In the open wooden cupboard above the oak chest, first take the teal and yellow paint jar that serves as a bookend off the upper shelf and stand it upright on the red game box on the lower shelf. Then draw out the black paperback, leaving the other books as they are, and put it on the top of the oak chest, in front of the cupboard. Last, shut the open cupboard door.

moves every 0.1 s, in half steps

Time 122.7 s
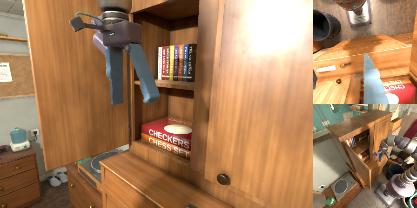C512 R475526361499600499426500567116e444437313

R499498499
R506488516507500493500
R518474543519500483500
R522464561527500476500
R522462563530500473500
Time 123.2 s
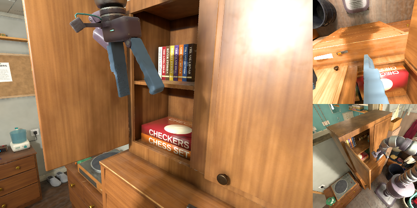C512 R479520371512598513426500567116e439437312

R525462566531500472500
R526462565531500475500
R524460567533500474500
R525460564531500472500
R524460562531500472500
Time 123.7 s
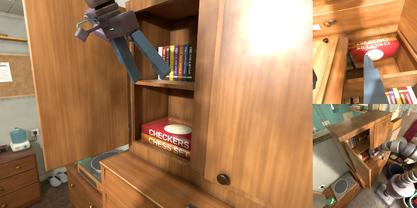C512 R486511389535586538426501567116e429438309

R525460564533498474500
R523460562533498474500
R523458562531500472500
R523456562531500472500
R523458563532500472500
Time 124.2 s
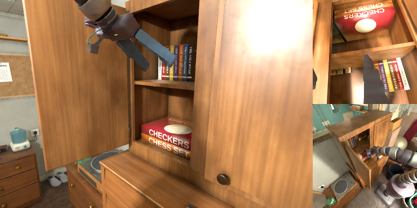C512 R493500407553562558426501567116e420442312

R516470544524500479500
R507482518
hold
hold
hold
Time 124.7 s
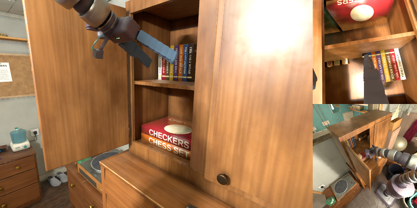C512 R495498412557553563426500567116e417445314

hold
hold
R499498496
hold
R499496496
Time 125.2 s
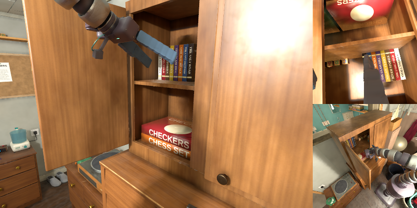C512 R495498412557553563426500567116e417445314

hold
hold
R500496497
R500488497e498490501
R500472497e498474501
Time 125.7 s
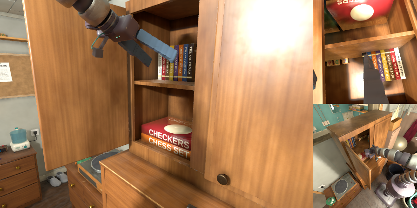C512 R495496412557553563426500567116e417444314

R500456497e500460500
R499446496e500454497
R499446496e500456497
R499452498e500458500
R500456500e500460500
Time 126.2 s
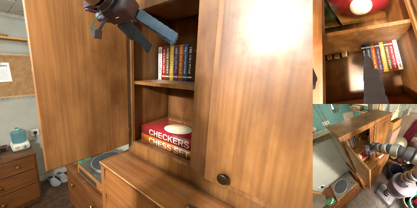C512 R495483411557553563426500567116e417433313

R499458498e500462500
R500466497e498466501
R500480497e497476503
hold
hold
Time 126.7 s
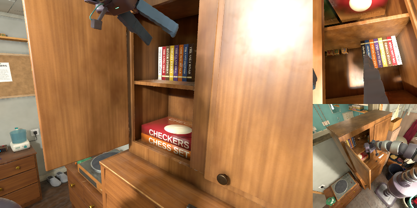C512 R495478412557553563426500567116e417425314

hold
hold
R531498529508510494490
R565498560514520486500
R579502576516524482500
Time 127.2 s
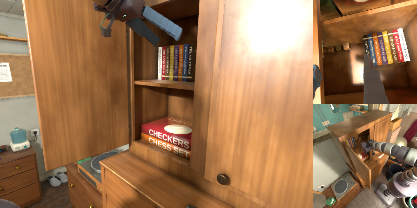C512 R504478420566546559433501574106e415430325

R581500570518524478500
R582498561517526478500
R582502553514526478500
R578504541512522479500e525598588
R569506527511518481500e536578562
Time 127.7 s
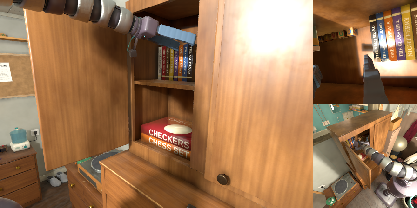C512 R526479435586525545453502588106e416454355

R570504520510518482500e548558554
R581500514507522483500
R590490505506524483500
R592480494507524485500e595516537
R584474483507524487500e596512529
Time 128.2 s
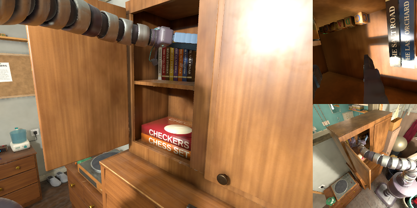C512 R549477437596511524476503597106e437464368

R579466472506524491500e594510522
R575458464503524492500e587504523
R574456460503524492500e583506524
R573458457503524494500e588520521
R569460452502524494500e587530525
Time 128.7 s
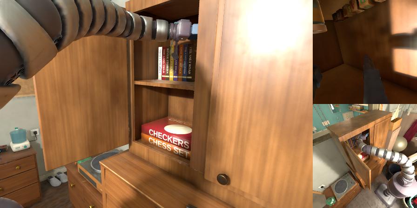C512 R570468428600506501499501600106e462466375

R567464447504524494500
R561472447502524496500
R560482442500526498500
R555496439500524498500
R549514439500524498500
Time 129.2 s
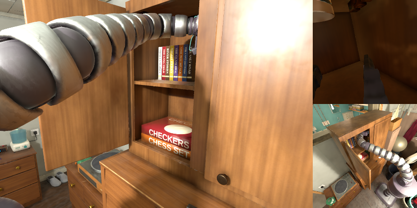C512 R587464413597506478522499598106e479474382

R535528445500520500500
R520550459501516504500
R507560469502512508500
R495560481501508512500e509530510
R491542490504504511500
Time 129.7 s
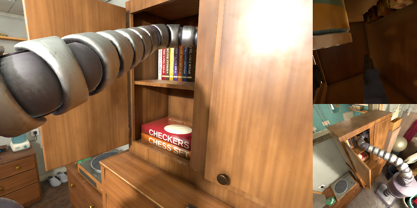C512 R591479405594513467533500594106e485482384

R494516496
hold
hold
R497498497
hold
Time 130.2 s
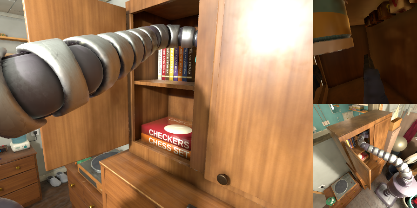C512 R590480405593515467534500594106e485483385

hold
R496496495
hold
hold
hold
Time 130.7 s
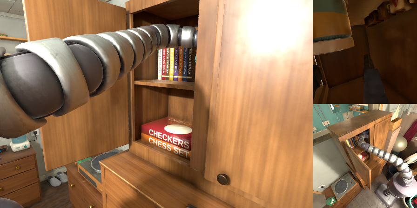C512 R590480405593515467534500594106e485483385

hold
R485514494502502506500
R477532493504504511500
R477542495505504513500
R487546498505502513500
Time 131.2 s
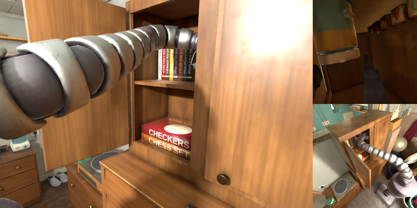C512 R586488405591523466535500594106e484484385

R489546500505502513500
R490542497504502511500e504524505
R489538498503500509500
R492532495503500508500
R492526494502500506500
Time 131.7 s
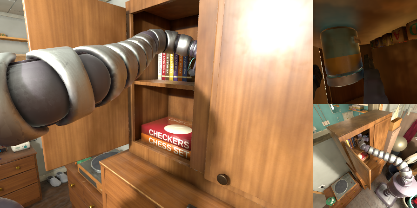C512 R584499405589531466536500593106e485489384

R494522494502500506500
R495512498
R497504497
hold
hold
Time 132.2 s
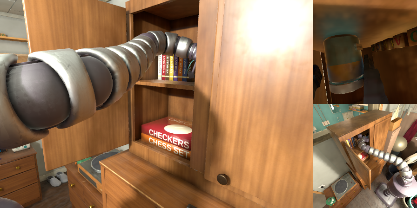C512 R584502405588533467535500594106e485491384

R499496496
hold
hold
R499496498
hold
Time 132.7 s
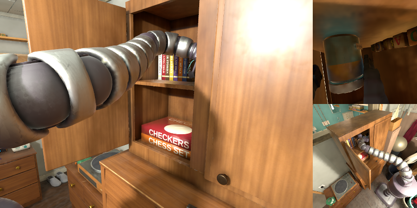C512 R584502405588534466536500593106e485491384

hold
R499496496
hold
R499496496500500500460
R497496497500500500460
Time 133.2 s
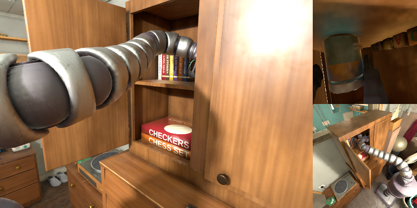C512 R584502405588534466536500593098e485490384

R497496497502500499460
R499498496502500499460
R499498496500500500490
R499498496500500500490
R503488497502500499490
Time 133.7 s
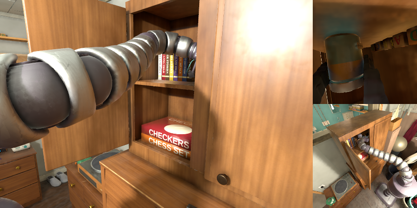C512 R584501405588534466536500593079e485490384

R510470499501498497500
R515452501501496496500
R515442500501496496500
R513434501500494492500
R513428505501494487500
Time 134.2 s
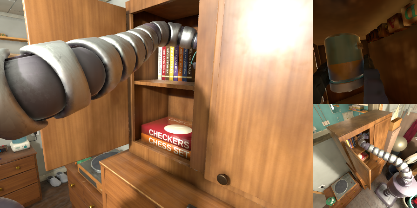C512 R589489406591529470532497595079e486483384

R510430510503492485500e498484502
R501432520502490484500e496494503
R490434525502488482500
R476442535503486484500
R474460530502488488500
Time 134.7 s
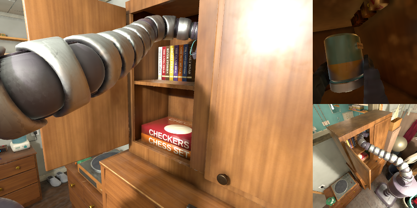C512 R587473415597517480521490597079e483481383

R485480511
hold
R500496494
R498496496498500500500
hold
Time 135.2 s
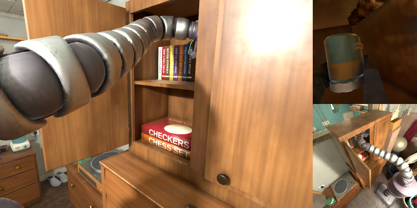C512 R586473416597515481520490597079e482481383

R496494496e492478497
R498494496e488462499
Re484460499
Re486468501
R496496496e486472503
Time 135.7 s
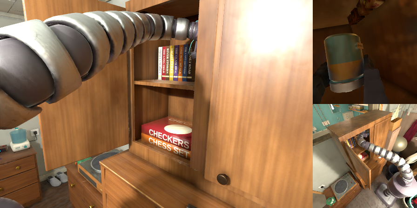C512 R587472416597514481520490597079e479473382

Re488478505
R496498496e489482507
Re492484507
hold
Re494494508
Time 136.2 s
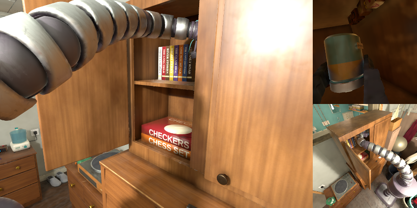C512 R586472415597515481520490597079e476467382

hold
R496496496e497498510
Re495498510
R496498496
hold
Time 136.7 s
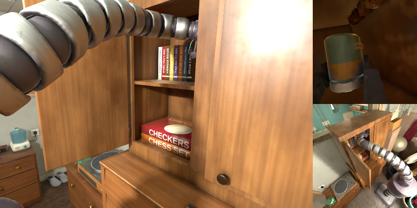C512 R586472415597515481520490597079e474464383

Re497506510
R500496496
hold
R500494496e495514512
Re493516516
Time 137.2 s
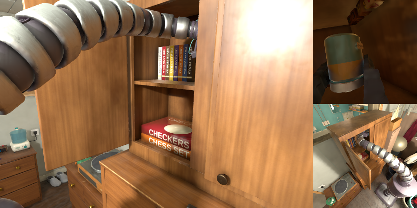C512 R586472416597516482520490598079e473465384

hold
R496498494e495520514
Re493526516
R479492507498496500500
R456484525498486500500
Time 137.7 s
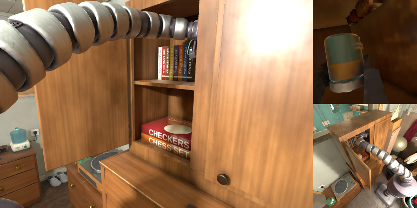C512 R584472418598514484517491598079e470467385

R437490534496478504500
R431500536495474508500
R430510534495474509500
R428516532492474511500
R426522527492474511500e476462451
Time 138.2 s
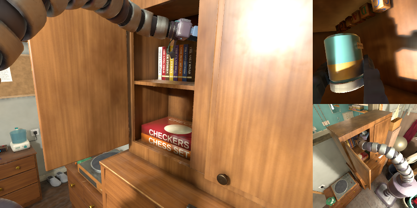C512 R564475428598518508493496600079e460451372

R422530524493474513500e482468448
R420534517493474513500e482470449
R418536512493472513500
R410532501493472510500
R407526489494476511500
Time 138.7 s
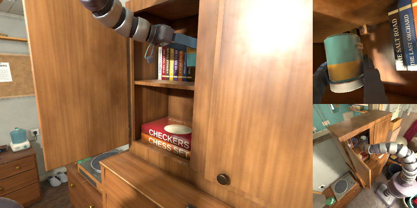C512 R540484432591526532467500594079e453442356

R403524479493478512500
R405518469493482512500e476472434
R407522457493484510500e476478432
R413524450494486508500e475482434
R420532449495490509500e478488443
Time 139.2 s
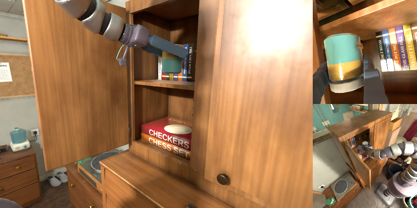C512 R515492422582534546451500587079e444436337

R423550449494492510500e480496454
R436566455495494508500e483508475
R453580466493498507500e489518502
R468594476492502507500e493528527
R480600486495504507500e495538545
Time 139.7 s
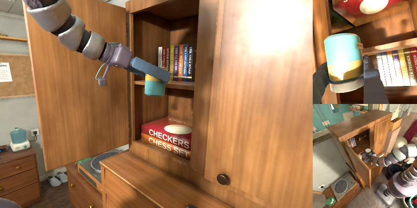C512 R501513413578540548448500585079e439439333

R491604496497504505500e498548559
R498602503e503554568
R502598514497500500500e507562575
R507594523498496499500e510570576
R515582537501490496500e529572566
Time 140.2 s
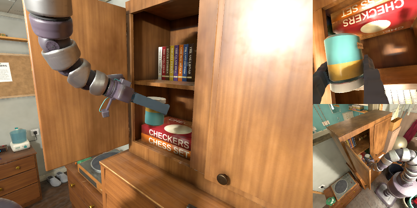C512 R501542419578540548447500585079e440456352

R526570555503484495500e541572561
R540554570503478495500e547562553
R548534579502474494500
R552522579500474497500e577536522
R556516579501474498500e594534511
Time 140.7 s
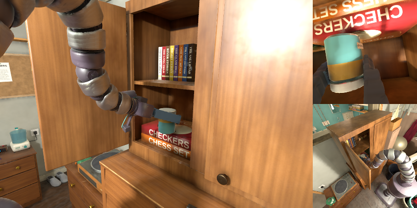C512 R513556441568535565431500572079e455473365

R561504575503476497500
R558506566500478497500e560526521
R547500554500486497500e531522529
R534504537499492498500e508516530
R518506521e499520528
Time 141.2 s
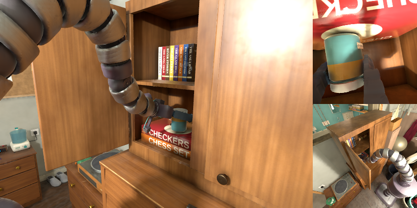C512 R526560457558534574421499562079e468480371

R507512507e498518518
R503508498e497514512
Re498506507
R501500494
hold
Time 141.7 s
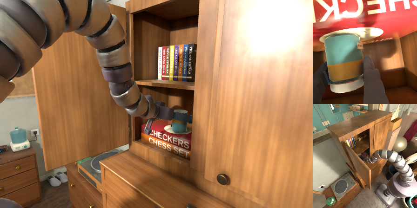C512 R526561457558533574421500562079e467483374

R501500494497500500519
R502502496500500500500
hold
hold
hold
